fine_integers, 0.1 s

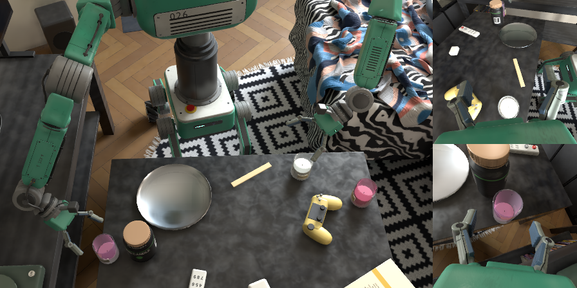R 617 -473 94, 43 55 -71, 79 -62 0, 94. L 533 196 208, 12 -82 -56, -96 -23 13, 116. Base. Camera 1226 -252 1316, -56 15 -82, 26 96 0
61699,-47347,9447,-23697,-11512,-9653,9400,53340,19646,20771,18602,-13658,8539,11600,0,0,0

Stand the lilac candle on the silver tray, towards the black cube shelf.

63222,-45244,6648,-23760,-11418,-9696,9400,53342,19627,20785,18599,-13657,8542,11600,0,0,-1
